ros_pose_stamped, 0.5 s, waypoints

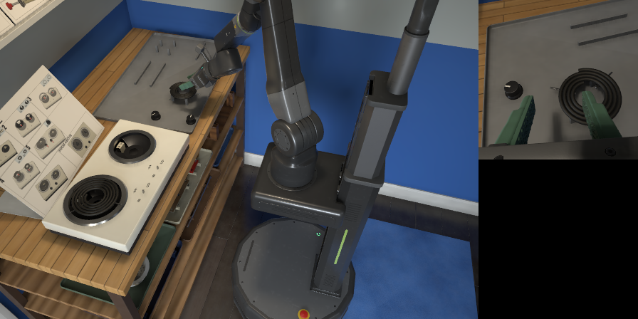R 525 -230 134, 79 -11 -60, -14 -99 0, 52. Base. Camera 3 861 1016, 19 -65 -74, -96 -28 0
pose: {position: {x: 0.5253, y: -0.2300, z: 0.1336}, orientation: {x: 0.892, y: -0.063, z: 0.446, w: 0.031}}
gripper: {position: 0.0516}
base: {forward: 0.0000, left: 0.0000, turn_left: 0.000}

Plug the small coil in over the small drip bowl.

pose: {position: {x: 0.5242, y: -0.2400, z: 0.1333}, orientation: {x: 0.891, y: -0.063, z: 0.448, w: 0.033}}
